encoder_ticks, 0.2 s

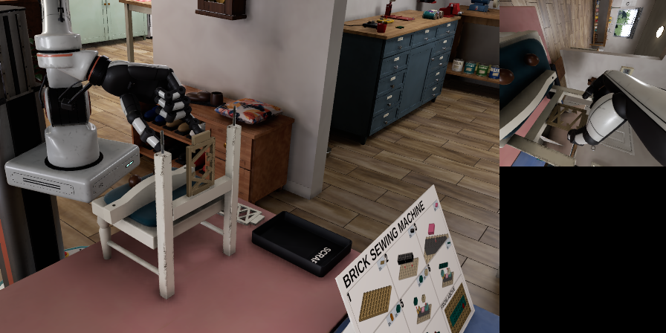R joints 51 -8 120 -89 -77 31, 535 -248 1073, 77 -30 -57, 36 93 0, 63, tips 21 9 177, 22 124 178, 9 62 106, -14 57 94, -30 56 85. Torso joints 410. Base. Camera 955 -1099 1460, -26 86 -44, 95 31 5
2632,1957,3410,1035,1167,2403,63,21,9,177,22,124,178,9,62,106,-14,57,94,-30,56,85,410,0,0,2048

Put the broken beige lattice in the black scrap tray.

2628,1965,3405,1035,1172,2399,63,21,9,177,22,124,178,9,62,105,-14,57,94,-30,56,84,410,0,0,2048
